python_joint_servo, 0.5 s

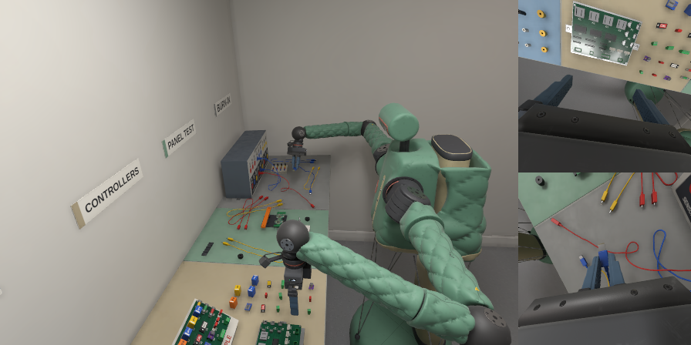R joints 67 88 -59 121 109 -78 -42, 587 -452 169, 11 41 -91, 96 -26 0, 15. L joints 116 102 -93 116 -85 113 -165, 456 699 256, 0 0 -100, 0 -100 0, 110. Torso joints 573. Base. Camera 342 1438 987, 23 -89 -40, -97 -20 -10
right.servo_j([1.163, 1.528, -1.032, 2.119, 1.911, -1.363, -0.728])
right.gripper.move(0.015)
left.servo_j([2.031, 1.787, -1.616, 2.022, -1.479, 1.975, -2.884])
left.gripper.move(0.110)
torso.move(0.573)
base.move(0.000, 0.000, 0.000)

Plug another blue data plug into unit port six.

right.servo_j([1.266, 1.461, -1.122, 2.083, 1.736, -1.293, -0.301])
right.gripper.move(0.000)
left.servo_j([2.061, 1.789, -1.644, 2.024, -1.484, 1.979, -2.884])
torso.move(0.575)
base.move(0.000, 0.000, -0.001)
